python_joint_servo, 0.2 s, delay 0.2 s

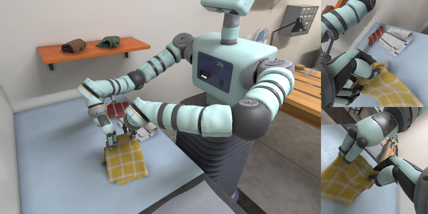R joints 66 17 -25 63 103 -104 -19, 573 -16 923, 0 1 -100, 0 100 1, 2, tips 14 34 103, 17 48 104, 3 48 104. L joints 91 42 -85 89 126 -50 -23, 493 -13 923, 0 -3 -100, -1 100 -3, 0, tips 14 -36 102, 18 -49 104, 4 -48 104. Torso joints 235. Base. Camera 731 502 1414, -49 -69 -53, -82 57 3
right.servo_j([1.160, 0.297, -0.428, 1.097, 1.802, -1.821, -0.340])
right.gripper.move(0.002)
right.move_thumb(0.014, 0.034, 0.103)
right.move_index(0.017, 0.048, 0.104)
right.move_middle(0.003, 0.048, 0.104)
left.servo_j([1.583, 0.735, -1.485, 1.552, 2.200, -0.867, -0.406])
left.gripper.move(0.000)
left.move_thumb(0.014, -0.036, 0.102)
left.move_index(0.018, -0.049, 0.104)
left.move_middle(0.004, -0.048, 0.104)
torso.move(0.235)
base.move(0.000, 0.000, 0.000)

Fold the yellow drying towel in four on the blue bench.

right.servo_j([1.230, 0.322, -0.437, 1.123, 1.879, -1.890, -0.242])
right.gripper.move(0.000)
right.move_thumb(0.015, 0.048, 0.097)
right.move_index(0.017, 0.038, 0.100)
right.move_middle(0.003, 0.045, 0.102)
left.servo_j([1.650, 0.774, -1.458, 1.587, 2.262, -0.946, -0.346])
left.move_thumb(0.015, -0.048, 0.097)
left.move_index(0.017, -0.040, 0.101)
left.move_middle(0.004, -0.044, 0.102)
